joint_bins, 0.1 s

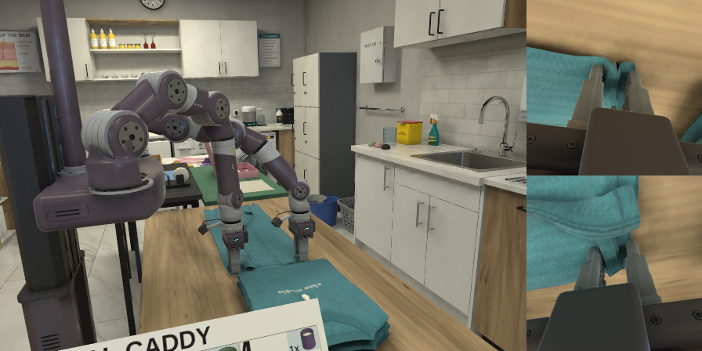R joints -38 57 38 79 -1 6 39, 336 28 816, 0 0 -100, 1 -100 0, 25. L joints -17 95 -7 50 1 40 17, 562 29 817, 1 -1 -100, 0 -100 1, 25. Torso joints 843. Base. Camera 140 -1012 1346, 27 94 -22, 96 -29 -4

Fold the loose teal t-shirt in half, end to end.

127 128 129 126 126 129 131 53 129 127 129 129 128 127 127 54 128 128 128 128
